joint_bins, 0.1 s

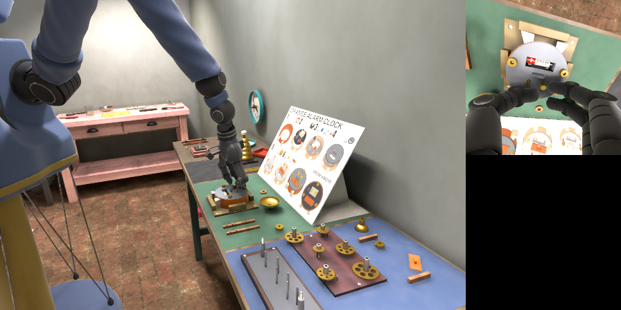R joints 31 136 -91 120 -19 12 41, 136 -853 865, 19 -5 -98, 73 67 11, 12, tips 0 -18 158, 15 17 160, -15 16 160. Torso joints 628. Base. Camera -760 -1134 1281, 90 29 -32, 29 -96 -6

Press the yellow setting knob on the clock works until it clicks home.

123 126 135 126 121 134 131 20 128 128 128 128 128 128 128 128 128 128 128 128 128
